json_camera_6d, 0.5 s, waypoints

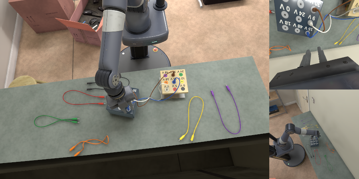R -29 88 794, 31 57 76, 91 -42 -5, 26. Base. Camera 968, -8 -36 -93
{"arm": {"position": [-0.029, 0.088, 0.794], "rotation": [-0.295, -0.703, 0.647, 0.905, -0.422, -0.046], "gripper": 0.026}, "base": [0.000, 0.000, 0.000]}

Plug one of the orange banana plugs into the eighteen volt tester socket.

{"arm": {"position": [-0.160, 0.146, 0.788], "rotation": [0.158, -0.471, 0.868, 0.983, -0.006, -0.182], "gripper": 0.026}, "base": [0.000, 0.000, 0.000]}
